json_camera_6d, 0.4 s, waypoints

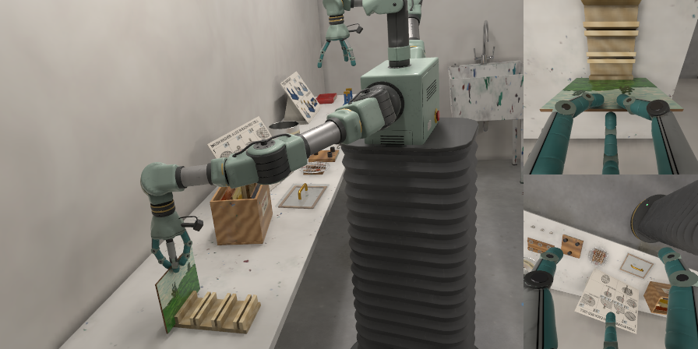R 316 -457 2022, 13 93 34, -47 36 -81, 142, tips 0 -82 147, 71 41 147, -71 41 147. L -227 235 1307, 13 93 34, 22 31 -93, 24, tips 0 19 146, 17 -10 147, -18 -10 147. Base. Camera 786, -13 -93 -34
{"right": {"position": [0.316, -0.457, 2.022], "rotation": [0.874, 0.052, -0.483, -0.468, 0.358, -0.808], "gripper": 0.142, "thumb": [0.000, -0.082, 0.147], "index": [0.071, 0.041, 0.147], "middle": [-0.071, 0.041, 0.147]}, "left": {"position": [-0.227, 0.235, 1.307], "rotation": [0.968, -0.194, 0.162, 0.217, 0.306, -0.927], "gripper": 0.024, "thumb": [0.000, 0.019, 0.146], "index": [0.017, -0.010, 0.147], "middle": [-0.018, -0.010, 0.147]}, "base": [0.000, 0.000, 0.000]}

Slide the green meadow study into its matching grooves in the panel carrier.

{"right": {"position": [0.317, -0.457, 2.022], "rotation": [0.874, 0.053, -0.483, -0.468, 0.357, -0.808], "gripper": 0.142, "thumb": [0.000, -0.082, 0.147], "index": [0.071, 0.041, 0.147], "middle": [-0.071, 0.041, 0.147]}, "left": {"position": [-0.227, 0.236, 1.308], "rotation": [0.968, -0.193, 0.163, 0.217, 0.306, -0.927], "gripper": 0.010, "thumb": [0.000, 0.011, 0.146], "index": [0.010, -0.006, 0.147], "middle": [-0.012, -0.007, 0.147]}, "base": [0.000, 0.000, 0.000]}
